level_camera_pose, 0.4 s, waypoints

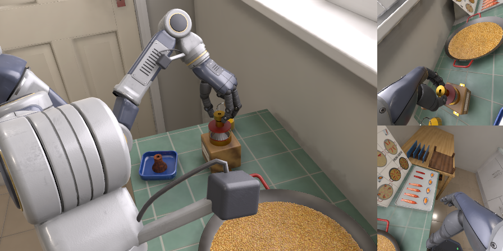R -25 354 94, 25 95 19, 1 19 -98, 96, tips 15 -12 123, 21 106 124, 4 106 125, -13 107 122, -28 104 102. L 36 479 700, 0 100 0, -88 0 48, 22, tips 15 -28 124, 24 -64 125, 7 -66 125, -10 -42 56, -22 -41 51. Base. Camera 633, -5 58 81, 100 8 0
R494588273525595519501519402096t500500500i500500500m500500500r500500500l500500500 L509620425500600500412500548022t500500500i500500500m500500500r500500500l500500500 B500500500

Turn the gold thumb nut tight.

R494588274 L509620426499600499457500590006t501482494i498510497m500509497r500498499
